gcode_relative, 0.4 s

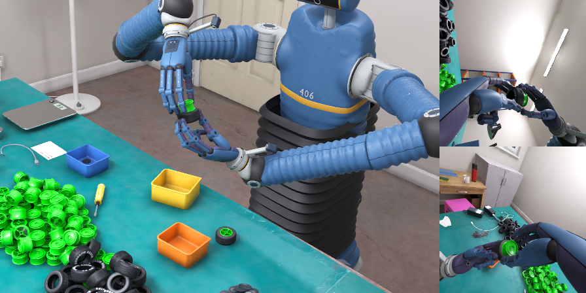R 744 48 383, -15 27 -95, 90 44 -1, 56, tips 15 37 146, 23 108 142, 6 108 142, -11 108 137. L 725 74 346, 9 -57 82, -100 -2 9, 49, tips 15 -51 143, 26 -114 141, 6 -114 142, -9 -28 62. Camera 1682 962 979, -66 -57 -49, -68 73 7

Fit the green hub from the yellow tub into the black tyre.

T1 G91 G1 X0.7 Y-5.4 Z13.9 A0.0 B0.0 C0.0 S52.9
T1 M100 (thumb) 0.1 -1.9 -1.9
T2 G91 G1 X0.0 Y0.0 Z0.0 A0.0 B0.0 C0.0 S34.1
